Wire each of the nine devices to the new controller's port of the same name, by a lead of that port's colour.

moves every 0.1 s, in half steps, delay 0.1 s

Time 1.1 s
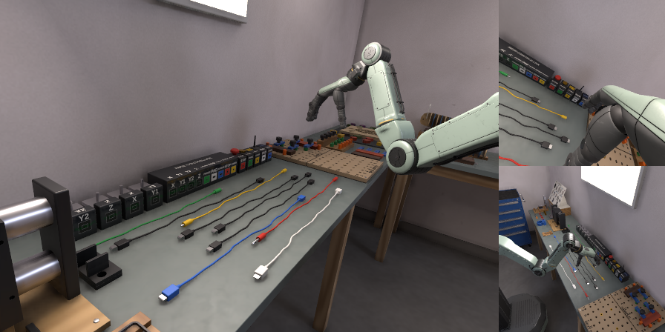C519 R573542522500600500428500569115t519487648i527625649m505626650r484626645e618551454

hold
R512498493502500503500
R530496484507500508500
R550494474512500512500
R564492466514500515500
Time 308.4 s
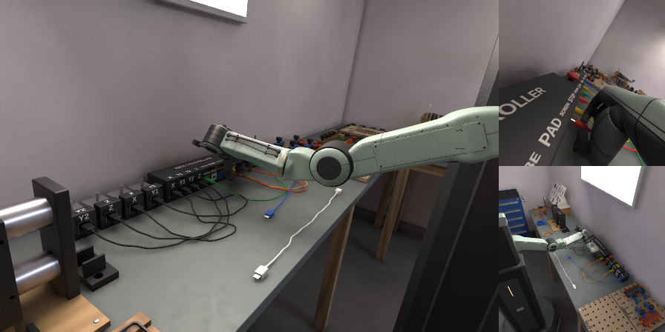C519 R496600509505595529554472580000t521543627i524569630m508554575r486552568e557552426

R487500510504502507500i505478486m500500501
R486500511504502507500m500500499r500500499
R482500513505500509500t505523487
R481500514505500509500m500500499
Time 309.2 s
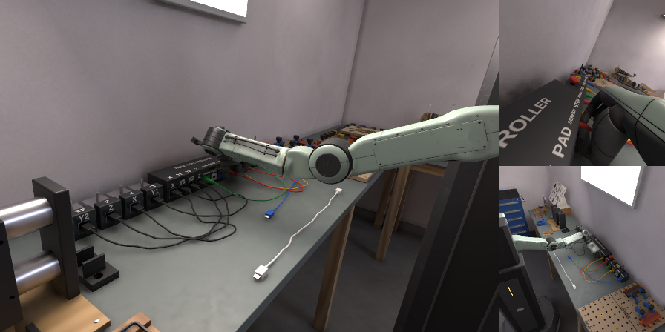C519 R492600512496593536559473576000t518544627i524569630m508554576r487551567e556550426

R483502515
hold
R487502513
hold
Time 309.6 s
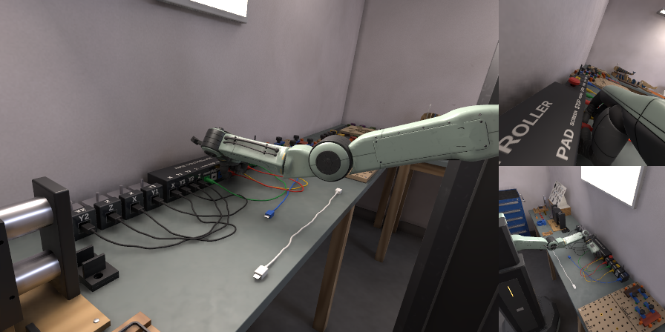C519 R491600512493592539561473575000t516545626i524569630m508554576r487551567e555549426

R488502512
R492500510495498496500
R497500507491496489500
R500500504492496486500
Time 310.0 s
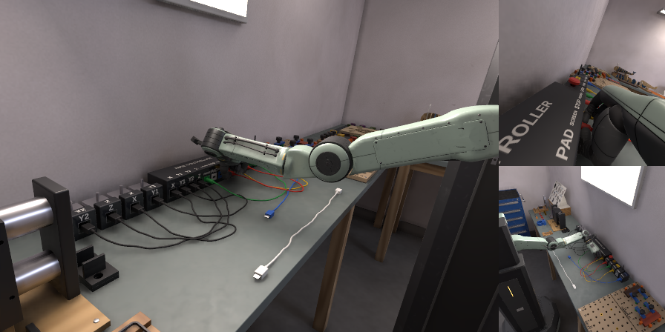C519 R491600512494592538560473575000t516545626i524569630m508554576r487551567e555549426

R504500502493496488500
R504500502
hold
R502500503497500499500
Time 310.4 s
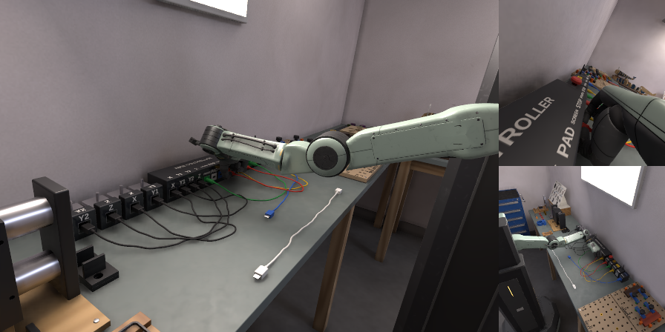C519 R492600512500594534556472578000t518544627i525569630m508554576r487551567e554547427

hold
hold
Rt505518491i503483490
R502498503t502506497i501494497
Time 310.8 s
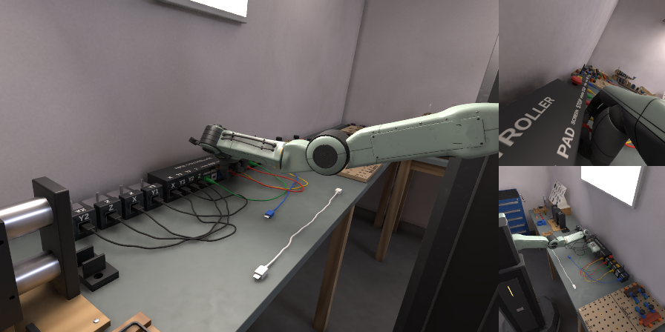C519 R492600512500594533556472578000t518544627i525569630m508554576r487551567e554546427

Rt500499500i499500500
R502494503i499500500
R507478496i499501500
R514460489t501501499
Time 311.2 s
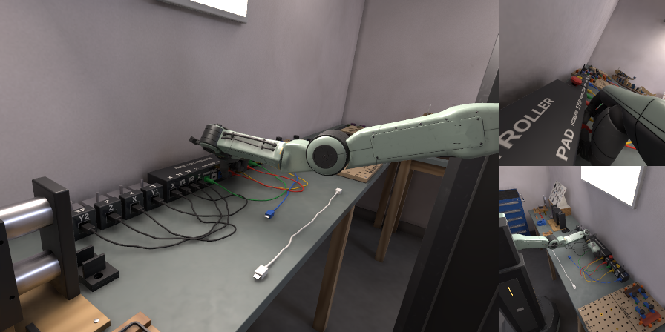C519 R492599512500594533556473578001t517541628i525569630m508554576r487551567e554546427

R516464483498496501500t500499499i499503500
R514482480497488502500t501494500i499507500m500499505r500499504
R513494476495484503500t503491502i499509500m500498508r500499506
R512496474496482505500m500498509r500499506
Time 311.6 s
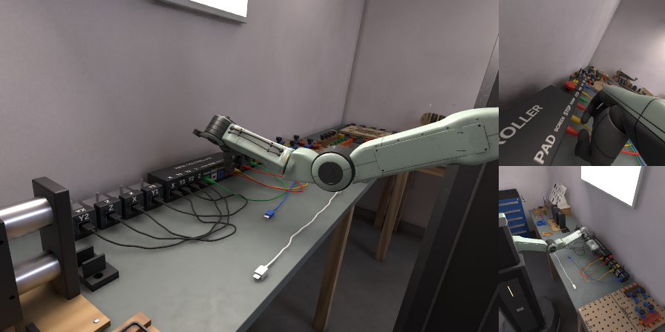C519 R494592509498595532553474581005t518539627i524573630m508553577r487551568e559557424

R512496474496482505500m500500507r500499506
R512496477496482505500t502499500m500501505r500499506
R510496475496482505500i500501500r500499505
R514496466494476506500m500500502
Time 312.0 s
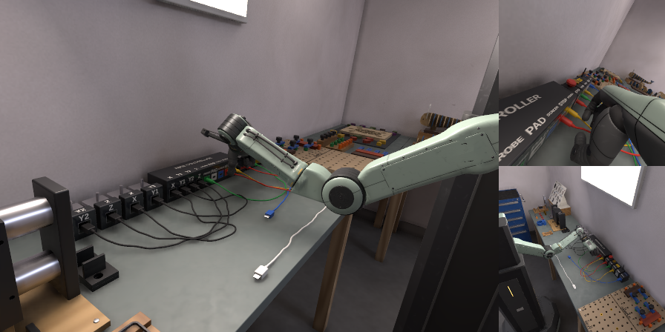C519 R497592503490596528542479588014t521533629i523580630m508552587r487549577e567569421

R518496461492472507500
R515498475494482506500
R505500492
hold
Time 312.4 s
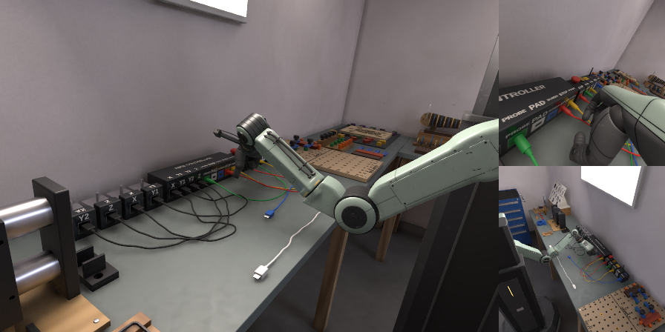C519 R499591495481596521527484595014t522533629i523580630m508552589r487549580e575578417

hold
Ri500500501
Rt500497505i499505507
Rt500485516i497518517
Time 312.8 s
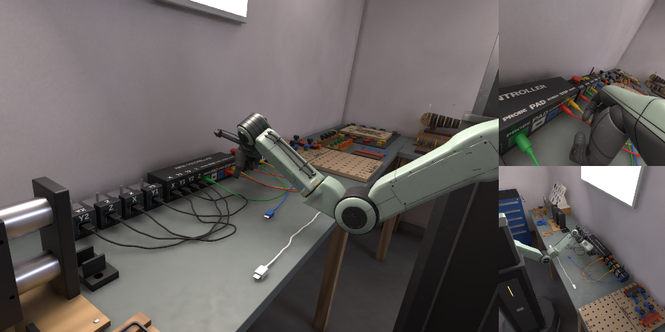C519 R499591495481596521527485595014t523533629i523580631m508552589r487549580e575578417

Rt501471519i497534517
Rt499467513i498532509
Rt499472503i500523500
Rt497485499
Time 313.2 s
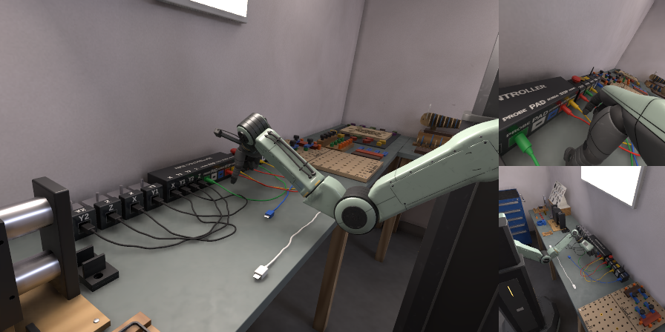C519 R499591495481596521528485595061t523504649i519615650m508552589r487549580e575578417

Rt497492498
hold
R502498496500498500500t500504501i500498501
R514494489497484502500t500509501i500495501
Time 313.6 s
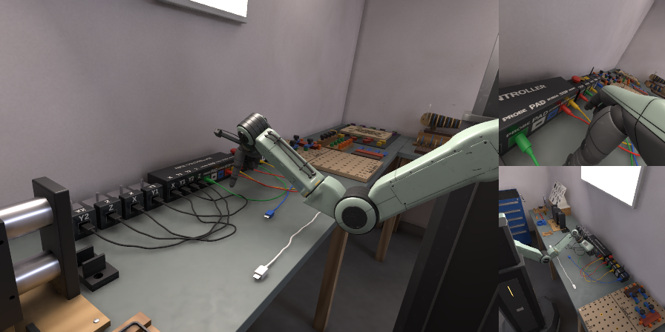C519 R499591495481596521528485595082t519488648i520625648m508552589r487549580e575578417

R527492479492470507500t500512501i500492502
R539490472488458512500t500511500i500491501
R546488467486452516500t500510500i500490500
R547488466486448516500t500510500i500490500
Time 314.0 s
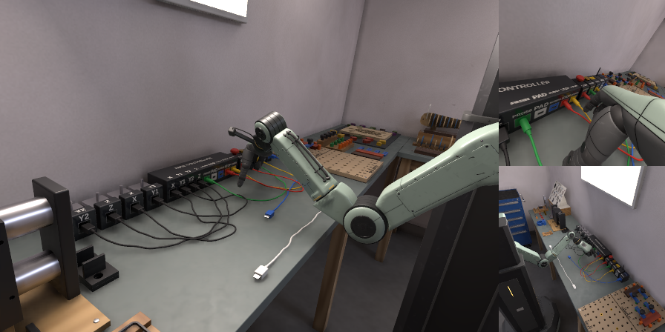C519 R504590491473596511508491599064t520501649i520616650m508552589r487549580e583585417

R545492466485446514500t500511500i500491500
R545496466485446514500t500511500i500490500
R545500466485448514500t500510500i500490500
R543502467485448514500t500509500i500489500
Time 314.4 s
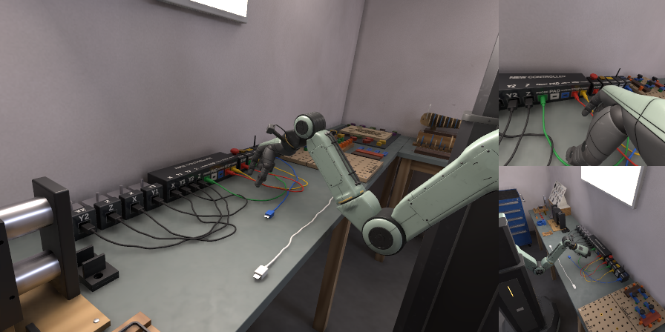C519 R514588482463592489469499595044t520514649i520603650m508552589r487549580e598592418

R542504465484446517500t500508500i500489500
R542508465483446515500t500509500i500489500
R544514464483444515500t500509500i500490500
R545522463483442515500t500503500i500495500
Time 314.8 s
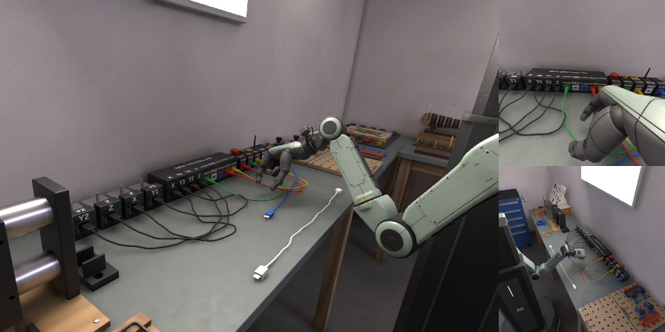C519 R523588473463585464434503575026t520525649i520589650m508552589r487549580e608595421

R538522470485450514500t500503500i500495500
R528518476488462512500t501507498i501491498r500500499
R515512486492478507500t500501500i500498500r500499500
Rt499500500r500499500
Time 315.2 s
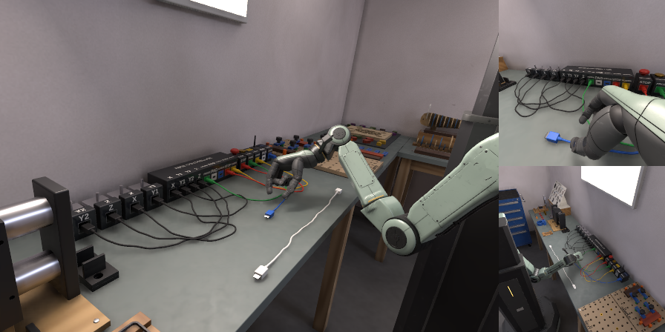C519 R531592465471578444411500546015t520531649i520580650m508552589r487549580e614595424

R503500501t499498501r500500501
hold
R500500500
hold
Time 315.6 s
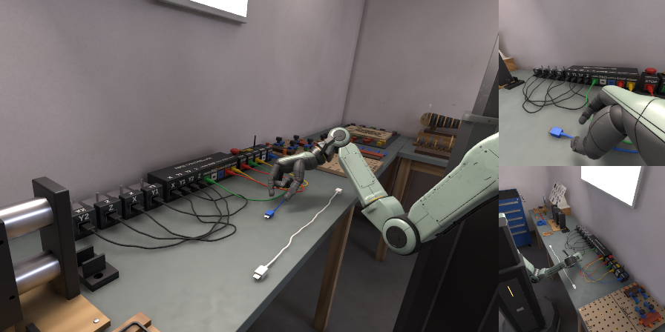C519 R532593464472576442410500543016t519531649i520581650m508552589r487548580e614595424

R496502493
R490506476500502500500
R482512459500504500500
R477514451500504500500
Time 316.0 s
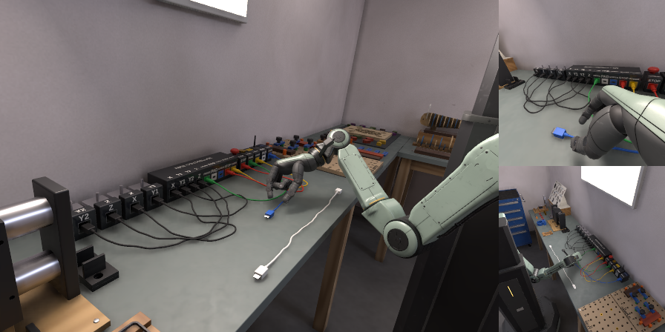C519 R530594461472576442410500544016t519531649i520581650m508552589r487548580e614596422

R477516451500504500500
R482520462500504500500
R489522474
R495524489
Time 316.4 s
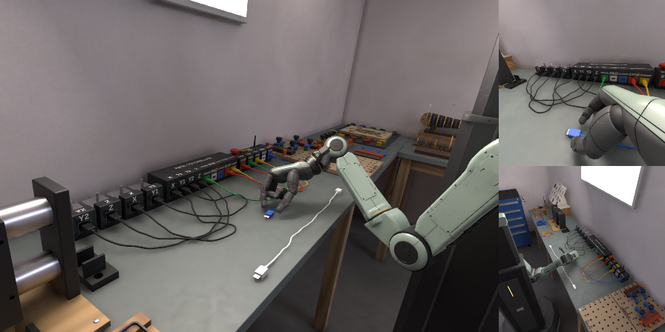C519 R526598451470577443411500546016t519531649i520581650m508552589r487548580e615599414

R500522496
R500512500
hold
hold
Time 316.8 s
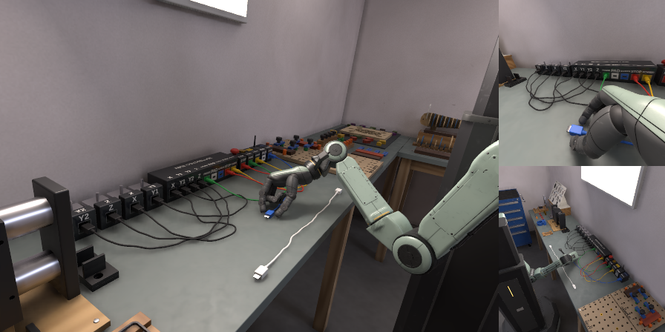C519 R526600451470576443411500546016t521531649i521581650m508552589r487548580e616600412

Rt498502500i500498500
Rt498506500i500495500
Ri500494500
Rt498507499i500494499
Rt498507499i501493499
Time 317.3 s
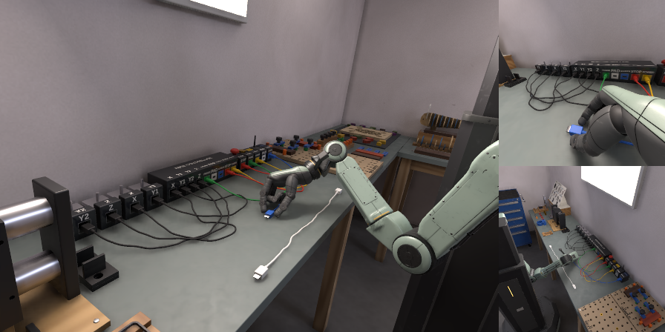C519 R526600451470576443411500546011t522535649i521577651m508552589r487548580e616600412

Ri501494500
Rt497505499
Rt497507498i500496498r500500499
Rt499515495i502489495m500500497r500500496
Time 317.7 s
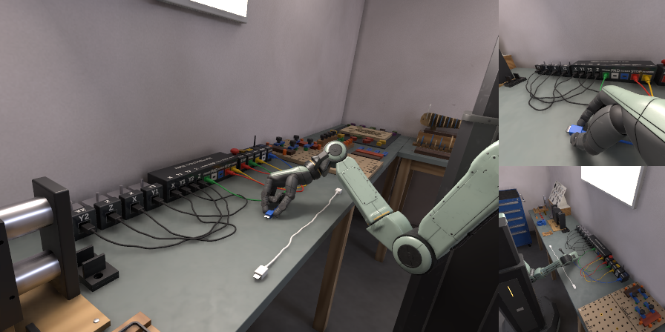C519 R526601451470576443411500546006t522537649i522572651m508552589r487548580e616600412

Rt499522492i503481492m500499496
Rt499521493m500500496r500500496
Rm500500496r500500497
Rm500500496r500500497
